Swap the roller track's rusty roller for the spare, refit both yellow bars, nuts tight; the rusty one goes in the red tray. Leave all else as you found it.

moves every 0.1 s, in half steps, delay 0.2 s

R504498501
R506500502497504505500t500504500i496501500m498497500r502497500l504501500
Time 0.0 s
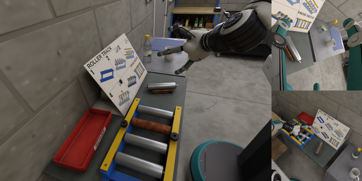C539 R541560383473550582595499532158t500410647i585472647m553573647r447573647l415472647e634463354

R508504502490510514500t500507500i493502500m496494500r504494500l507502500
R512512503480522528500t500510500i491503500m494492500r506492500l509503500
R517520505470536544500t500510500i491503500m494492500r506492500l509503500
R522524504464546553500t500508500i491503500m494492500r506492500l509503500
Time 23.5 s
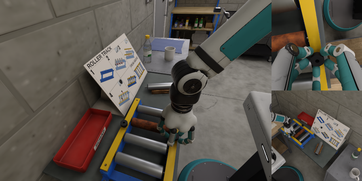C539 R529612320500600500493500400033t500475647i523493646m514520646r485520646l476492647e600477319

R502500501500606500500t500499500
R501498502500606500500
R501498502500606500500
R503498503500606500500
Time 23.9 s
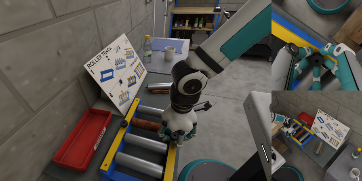C539 R529613319500600500425500434035t500475647i524492646m515520646r485520646l476492647e600477319

R504498501500606500500
R502498501499606502500
R502498501499606502500
R502498501500606500500
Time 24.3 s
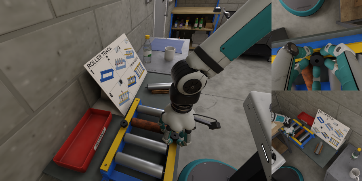C539 R529612320500600501400500508035t500474647i524492646m515520646r485520646l476492647e600477319

R501500502498606499500
R501500502500604500500
R503498503500604500500
R504498501500606500500
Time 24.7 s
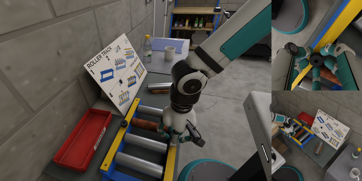C539 R529613320500600500435500576035t500474647i524492646m515520646r485520646l476492647e600477319

R502498501499606502500
R502498501499606502500
R502498501500606500500
R501498502500606500500
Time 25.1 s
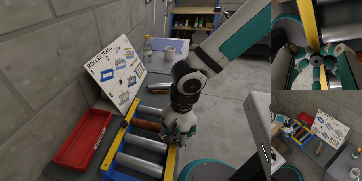C539 R529612320500600500508500600035t500474647i524492646m515520646r485520646l476492647e600477319

R501500502500604500500
R504498501500578500500
R504498501500536500500
hold
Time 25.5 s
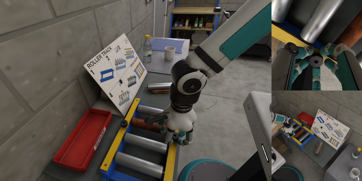C539 R529613320500600500570500572035t500474647i524492646m515520646r485520646l476492647e600477319

hold
R502498501500498500500t500502500i499500500m499499500r501499500l502501500
R502498501500496500500t500505500i496501500m497496500r503497500l505502500
R501498502500494500500t500505500l505502500
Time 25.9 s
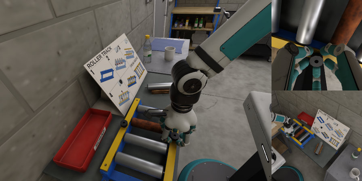C539 R529612320500600500580500560034t500475647i524492646m515520646r485520646l476492647e600477319

R501500502500486500500t500505500i496501500m497496500r503497500l505502500
R501500502500454500500i496502500m499500500r503496500l501501499
R502498501499420502500t500500499i496502500r500501500
R502498501500402500500t500504498i497501498m497495497r503497498l507503497
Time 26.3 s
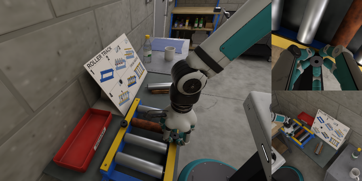C539 R529612320500600500569500572027t500479647i520494647m513518647r487518647l479493648e600477319

R503500503500396500500t500509496i490502495m493489494r508491494l514505494
R501500502500394500500t500514493i484504490m489484490r512485490l519507490
R501498502500394500500i483504490r512485490l520507489
R501498502500394500500r511486490
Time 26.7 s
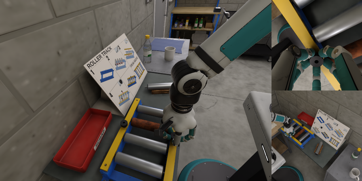C539 R529612319500600500501500600024t500480647i518494646m512516646r488517646l480493647e600477319

R501498502500394500500
R501498502500394500500m489486491
R501498502500394500500
R501498502500394500500
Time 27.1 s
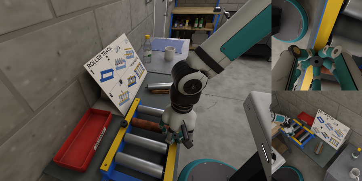C539 R529612319500600500437500577024t500480646i518494646m512515646r488516646l481494647e600477319

R501498502500394500500
R501498502500394500500
R501498502500394500500m488487491l519505490
R499498502500394500500
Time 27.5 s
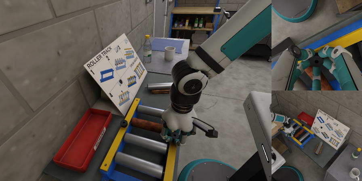C539 R529612319500600501400500500024t500480646i518494646m512515646r488516646l481494647e600477319

R499498502500394500500
R499498502500394500500
R499498502499394502500
R499498502498394501500
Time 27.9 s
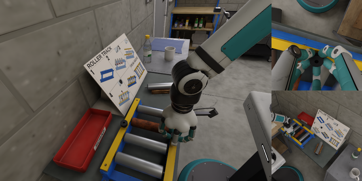C539 R529612319500600501423501436024t500480646i518494646m512516646r488516646l481493647e600477319

R499498502500394500500
R499498502500394500500
R499498502500394500500
R499498502500396500500
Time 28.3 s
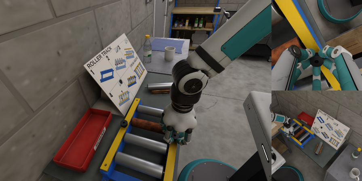C539 R529612319500600500492500400024t500480646i518494646m512516646r488516646l481493647e601477319

R499498502499394502500
R499498502499394502500
R499498502500394500500
R500498500500398500500
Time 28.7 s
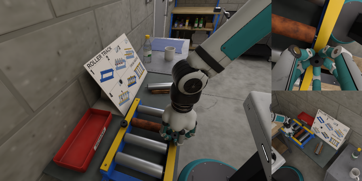C539 R529612320500600500565500424024t500480646i518494646m512516646r488516646l481493647e601477319

R500498500500430500500
R502498501500470500500
hold
hold
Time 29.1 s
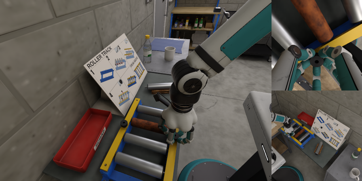C539 R529612320500600500597500475024t500480646i518494646m512516646r488516646l481493647e600477319

R502498501500504500500t500511494i485503492m489488492r509488492l516504491
R502498501500506500500t500505498i494501497m495495497r504495497l507502497
R502498501500508500500t500499500i500501500m500501500r499500500l500499500
R502498501499514502500i501500500
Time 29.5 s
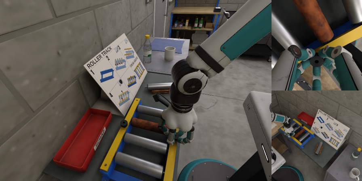C539 R529612320500600500597500474024t500480646i518494646m512516646r488517646l481494647e601477319

R501498502499544502500t500499500m500501500r499500500l500499500
R501498502500578500500i500500499r499500500l499499500
R501500502500598500500t500498499i502500499m500501499r499502499l498499499
R502500501500604500500t500497499i503499499m501503499r498503499l497499499
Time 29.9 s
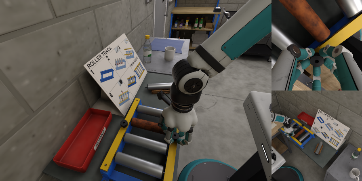C539 R529612320500600500583500444029t500479647i520493646m514518647r487518647l479493647e601477319

R502498501498606499500t500497500
R501498502498606499500i501500500r499501500
R501498502500606500500r500499500l498500500
R502498501500606500500i501500501r500499501l499500500
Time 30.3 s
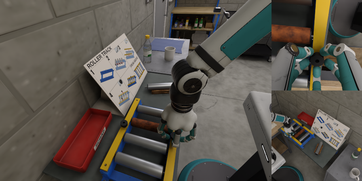C539 R529612320500600500519500402034t500476646i523493645m515520646r485521646l476492646e601477319

R502498501500606500500r500500501
R503500503500606500500
R501500502500606500500t500499500
R502498501500606500500
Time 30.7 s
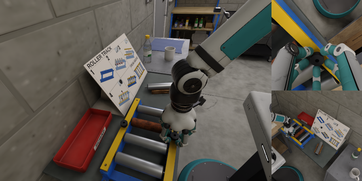C539 R529612320500600500444500417034t500475646i524493646m515521646r485520647l476492646e601477319

R502498501500606500500
R501498502500606500500
R501498502500606500500
R502498501500604500500
